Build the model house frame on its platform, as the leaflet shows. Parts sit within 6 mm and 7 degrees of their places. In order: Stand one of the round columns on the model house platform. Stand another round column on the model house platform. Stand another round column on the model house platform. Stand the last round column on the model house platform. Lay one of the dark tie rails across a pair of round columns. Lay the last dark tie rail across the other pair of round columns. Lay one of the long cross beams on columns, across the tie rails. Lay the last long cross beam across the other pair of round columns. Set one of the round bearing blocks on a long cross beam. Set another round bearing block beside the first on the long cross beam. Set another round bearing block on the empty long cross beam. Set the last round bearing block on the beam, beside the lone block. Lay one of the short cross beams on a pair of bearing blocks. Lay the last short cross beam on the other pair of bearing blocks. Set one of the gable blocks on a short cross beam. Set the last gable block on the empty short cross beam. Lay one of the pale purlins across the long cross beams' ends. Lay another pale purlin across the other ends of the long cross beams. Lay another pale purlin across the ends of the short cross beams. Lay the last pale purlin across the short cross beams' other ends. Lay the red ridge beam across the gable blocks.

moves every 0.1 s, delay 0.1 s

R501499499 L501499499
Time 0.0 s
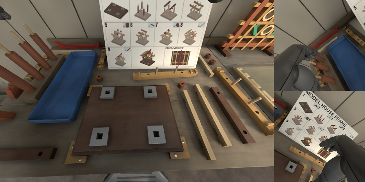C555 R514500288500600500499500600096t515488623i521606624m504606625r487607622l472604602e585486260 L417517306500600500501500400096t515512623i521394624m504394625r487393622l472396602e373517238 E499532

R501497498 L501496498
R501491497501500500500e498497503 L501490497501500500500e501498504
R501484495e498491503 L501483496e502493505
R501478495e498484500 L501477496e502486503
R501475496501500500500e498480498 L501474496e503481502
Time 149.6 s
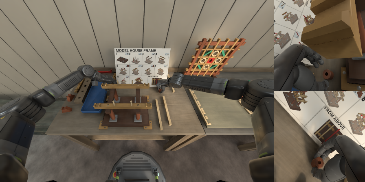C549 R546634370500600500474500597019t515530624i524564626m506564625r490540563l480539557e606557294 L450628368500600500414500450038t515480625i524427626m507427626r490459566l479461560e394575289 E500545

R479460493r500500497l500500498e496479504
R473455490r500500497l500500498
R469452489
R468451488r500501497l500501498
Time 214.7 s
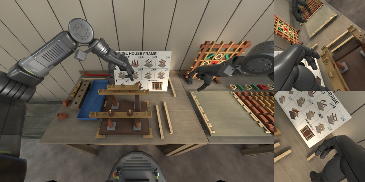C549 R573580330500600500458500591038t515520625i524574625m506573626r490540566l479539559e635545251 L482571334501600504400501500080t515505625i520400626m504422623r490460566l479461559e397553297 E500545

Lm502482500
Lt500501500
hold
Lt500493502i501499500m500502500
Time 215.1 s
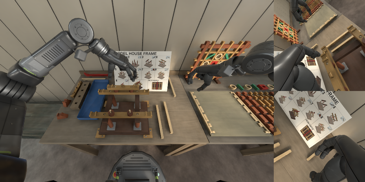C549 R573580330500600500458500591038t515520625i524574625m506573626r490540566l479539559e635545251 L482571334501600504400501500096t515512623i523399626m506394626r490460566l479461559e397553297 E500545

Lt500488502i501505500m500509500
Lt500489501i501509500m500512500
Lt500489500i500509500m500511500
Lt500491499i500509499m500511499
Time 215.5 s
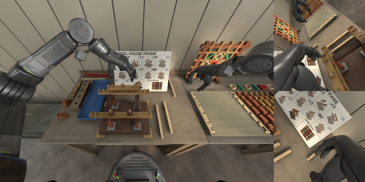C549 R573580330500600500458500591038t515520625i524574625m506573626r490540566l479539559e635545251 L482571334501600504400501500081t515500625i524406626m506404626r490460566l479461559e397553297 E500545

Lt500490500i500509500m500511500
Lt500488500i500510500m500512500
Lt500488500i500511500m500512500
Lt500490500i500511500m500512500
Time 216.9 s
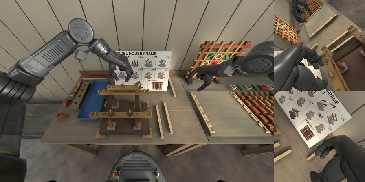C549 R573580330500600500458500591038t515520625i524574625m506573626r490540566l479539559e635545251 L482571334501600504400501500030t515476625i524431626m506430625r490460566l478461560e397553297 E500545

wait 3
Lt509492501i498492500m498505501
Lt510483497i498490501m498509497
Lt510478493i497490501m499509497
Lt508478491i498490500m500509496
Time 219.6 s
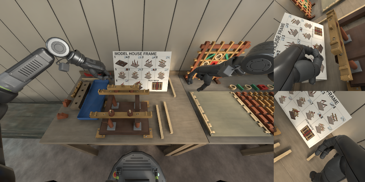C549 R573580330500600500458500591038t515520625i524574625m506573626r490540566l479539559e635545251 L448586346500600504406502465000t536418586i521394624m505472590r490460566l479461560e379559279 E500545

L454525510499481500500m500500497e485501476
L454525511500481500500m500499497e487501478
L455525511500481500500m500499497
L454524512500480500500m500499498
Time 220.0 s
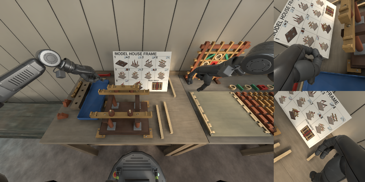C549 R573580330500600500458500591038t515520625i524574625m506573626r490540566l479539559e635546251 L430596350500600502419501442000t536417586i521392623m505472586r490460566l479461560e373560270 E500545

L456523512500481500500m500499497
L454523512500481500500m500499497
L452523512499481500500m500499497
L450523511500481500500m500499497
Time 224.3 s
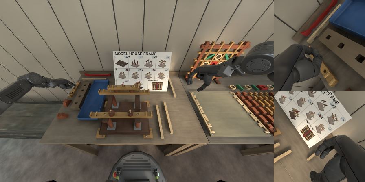C549 R573580330500600500458500591038t515520625i524574625m506573626r490540566l479539559e635546251 L372627363500600500473500404000t536417585i521391623m505462569r490460566l479461560e371567264 E500545

hold
L501499500
L503496494500502500500t492536532i503508502m500493536
L506490484500505500500t479559539i503514503m501468557
L508483471500510500500i502513501
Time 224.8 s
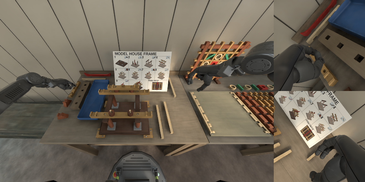C549 R573580330500600499458500591038t515520625i524574625m506573626r490540566l479539559e635545251 L372627361500600500472500404000t533432604i523397625m506463590r490460566l479461560e371567263 E500545

L511478463500515500500i500512500m501473521
L512476459500519499500t495514502i500511500
L513476459500521499500t499510500i500512500
L513476459500521499500i500512500
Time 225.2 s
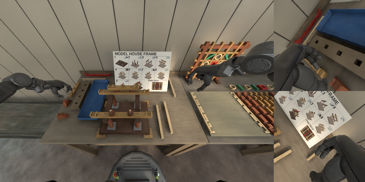C549 R573580330500600500458500591038t515520625i524574625m506573626r490540566l479539559e635546251 L376619348500600500453500412040t515477625i523413626m506430625r490460566l478461560e366562253 E500545

L513476459500521500500t500500499i500511500
L513478461500518500500t500498500i500511500
L511480466499514500500t500496500i500505500
L508486476499509499500t500496500i500504500
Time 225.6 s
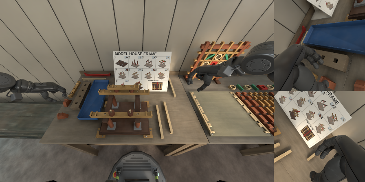C549 R573580330500600500458500591038t515520625i524574625m506573626r490540566l479539559e635546251 L381610332500600501432501427036t515480624i523428626m506430625r490460566l478461560e363555241 E500545

L504493489t500496499m500502499r500500499l501500499
Lt500499500m500499500
Lt500496499i500503499m500502499
Lt501489498i500506499m500505499r500500497l500500498
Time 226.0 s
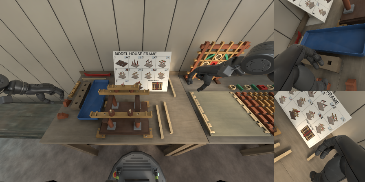C548 R573580330500600500458500591038t515520625i524574625m506573626r490540566l479539559e635546251 L382608328500600500428501431031t515476624i523430625m506431625r490460566l479461559e362552237 E500545

Lt500499500i500501500m500501500r500500501l500500501
Lt500504501i500498500m500498501r500500501l500500501
Lm500496501 B500503498
B499512493
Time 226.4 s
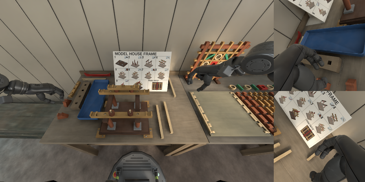C548 R573580330500600500458500591038t515520625i524574625m506573626r490540566l479539559e635546251 L382608328500600500428501431028t515474624i523431625m506432625r490460566l479461560e362552237 E500545

B497524485
B495537477
B494548471
B494556467
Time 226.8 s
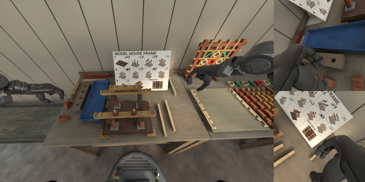C549 R572580330500600499458500591038t515520625i524574625m506573626r490540566l479539559e635545253 L381607328500600500428500431031t515476624i524430625m506430625r490460566l479461560e363552236 E500545

B494560464
B494560464
B495558465
B495552468
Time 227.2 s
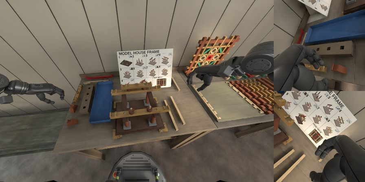C548 R573580330500600500458500591038t515520625i524574625m506573626r490540566l479539559e638546254 L382608328501600500428501431031t515476624i524430625m506430625r490460566l479461560e366552236 E500545

B496543473
B496531481
B498519489
hold
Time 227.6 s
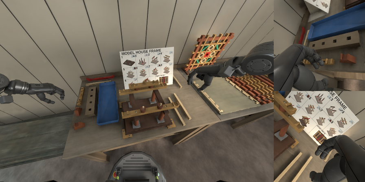C548 R574580330500600500458500591038t515520625i524574625m506573626r490540566l479539559e638546252 L383608328501600500428501431031t515476624i524430625m506430625r490460566l479461560e365552237 E500545

hold
hold
hold
hold
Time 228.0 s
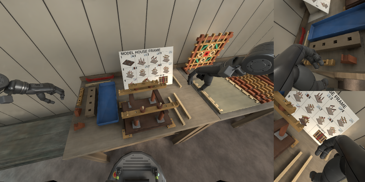C549 R573580330500600499458500591038t515520625i524574625m506573626r490540566l479539559e634546251 L382607328500600500428500431031t515476624i524430625m506430625r490460566l479461560e362552237 E500545

hold
hold
hold
hold
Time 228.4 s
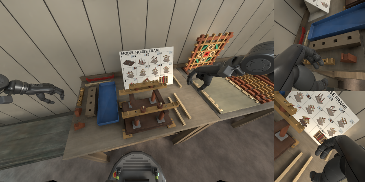C548 R573580330500600500458500591038t515520625i524574625m506573626r490540566l479539559e635546251 L382608328501600500428501431031t515476624i524430625m506430625r490460566l479461560e363552237 E500545

L504503508500504500500
L508508517500508500500
L512512526500512500500
L513513530500515500500
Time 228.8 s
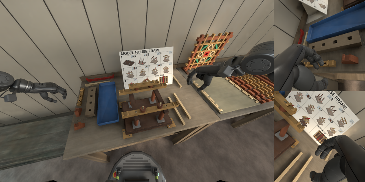C548 R573580330500600500458500591038t515520625i524574625m506573626r490540566l479539559e635546251 L384610332501600500423501436031t515476624i524430625m506430625r490460566l479461560e363555241 E500545

L513512530500518501500
L513512529500519501500
L512514528500518501500
L512517527500518500500
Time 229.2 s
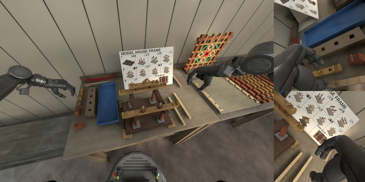C549 R573580330500600500458500591038t515520625i524574625m506573626r490540566l479539559e635546251 L389615344500600500410500455031t515476624i524430625m506430625r490460566l479461560e368564257 E500545

L511521524500517500500
L510523521500515501500
L506523514500510501500
R500499499 L503519507500505501500
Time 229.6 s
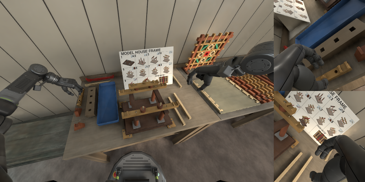C549 R573580330500600500458500591038t515520625i524574625m506573626r490540566l479539559e635545251 L393624353500600500403500476031t515476624i524430625m506430625r490460566l479461560e378571274 E500545

L500511500
L500504499
L499499499501500500500
hold
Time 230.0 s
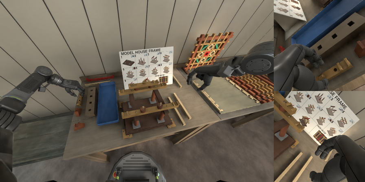C549 R573580330500600500458500591038t515520625i524574625m506573626r490540566l479539559e635545251 L393628354500600499402499478031t515476624i524430625m506430625r490460566l479461560e381573278 E500545

hold
L500506499
L500512498
L500517498
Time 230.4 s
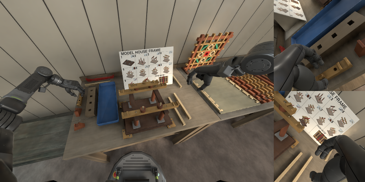C549 R573580330500600500458500591038t515520625i524574625m506573626r490540566l479539559e635545251 L393630354500600500402500479031t515476624i524430625m506430625r490460566l479461560e381573278 E500545

L500517499
L501514500
L501509499
L500504499500501500500
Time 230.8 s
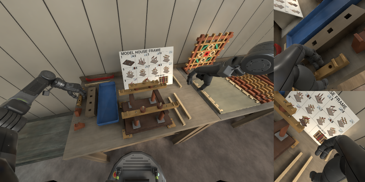C549 R573580330500600500458500591038t515520625i524574625m506573626r490540566l479539559e635545251 L393636354500600500402500479031t515476624i524430625m506430625r490460566l479461560e383576278 E500545

hold
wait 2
Lt499498500i500501500m500502500
Lt500495500i500503500m500505500
hold
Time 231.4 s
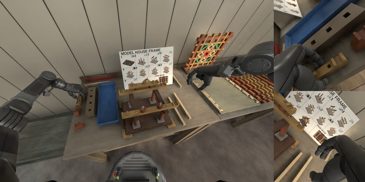C549 R573580330500600500458500591038t515520625i524574625m506573626r490540566l479539559e635545251 L393637354500600500402500479031t515476624i523431625m506430625r490460566l479461560e383576279 E500545

Lt500496500i500503500m500505500
Lt500496500i500503500m500505500
Li500503500m500505500
Lt500501500i500503501m501500500
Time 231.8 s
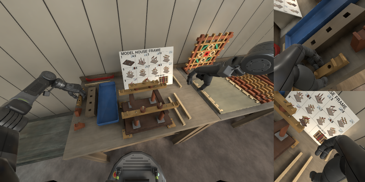C549 R573580330500600500458500591038t515520625i524574625m506573626r490540566l479539559e635545251 L393637354500600500402500479022t515472624i523434625m506436625r490460566l479461560e383576279 E500545

Li500503501m500499500
Li500504500
Li500506500
Lt500498500i500502500m500501500
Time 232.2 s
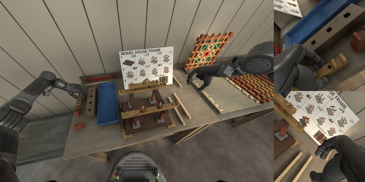C549 R572580330500600500458500591038t515520625i524574625m506573626r490540566l479539559e635545251 L393637354500600500402500479021t515473624i524437626m506436626r490460566l479461560e383576279 E500545

Lt500492499i500503499m500504499r500500499l500500499
Lt501486497i499505498m500506498r500500497l500500497
Lt501484495i499507497m500506497l501500497
L500498499t501486496r500500497
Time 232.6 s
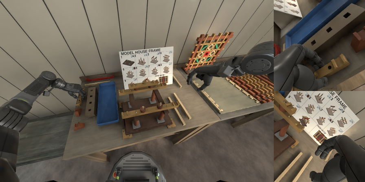C549 R573580330500600500458500591038t515520625i524574625m506573626r490540566l479539559e635545251 L393637354500600500402500479018t515472625i524439626m506438625r490460565l479461558e383576279 E500545

L500490499500499500500t501485496i498509497m499507497r500500497l501499497e495493497
L502479499500498500500
L511468496501495500500r500500497
L524464492501491500500t502485496r500499497l500500498
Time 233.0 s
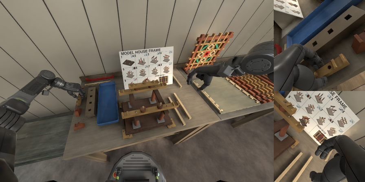C549 R573580330500600499458500591038t515520625i524574625m506573626r490540566l479539559e635545251 L393634353500600500402500478017t515471624i523439625m506438625r490460561l479460555e382574278 E500545

L538467486500486500500
L548472483500482499500m500507498r500499498l500500498
L555478480500481499500
L557480480500481499500r500499498l500499499e487488479
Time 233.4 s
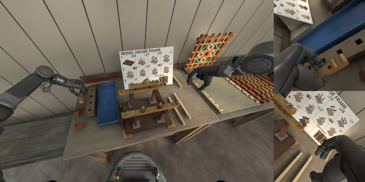C549 R573580330500600500458500591038t515520625i524574625m506573626r490540566l479539559e635545251 L406622350499600500407499462017t515471624i523439625m506438625r490459558l479460553e374570267 E500545

L556481480500482499500
L553481481500485499500
L544483484500490499500r499499499l500499499
L532487488
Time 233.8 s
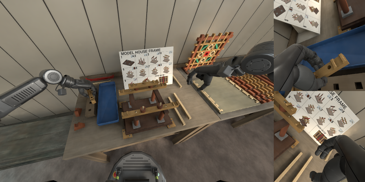C549 R573580330500600500458500591038t515520625i524574625m506573626r490540566l479539559e635545251 L427614342500600500419500441017t515471624i523439625m506439625r490458557l478459552e370566262 E500545

L516492493
L506496497
hold
hold
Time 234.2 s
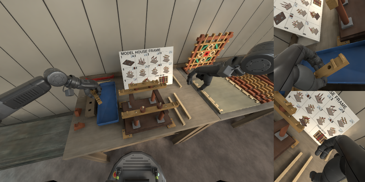C549 R572580330500600500458500591038t515520625i524574625m506573626r490540566l479539559e635545251 L436611339500600500421500438017t515471624i523439625m506439625r490458556l478458551e370566263 E500545

hold
B499497505
B496489519
B491478537
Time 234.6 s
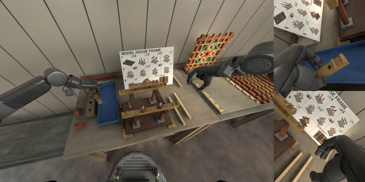C549 R573580330500600500458500591038t515520625i524574625m506573626r490540566l479539559e635545250 L436611339501600500421500438017t515471624i523439625m506439625r490458556l478458551e371566263 E500545

B488469552
B487464560
B488466557
B490472546
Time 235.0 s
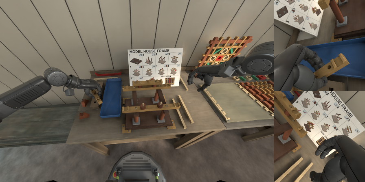C548 R573580330500600500458500591038t515520625i524574625m506573626r490540566l479539559e634546249 L436610339500600500421500438017t515471624i523439625m506439625r490458556l478458551e369566267 E500545

B494483528
L496502502
hold
hold
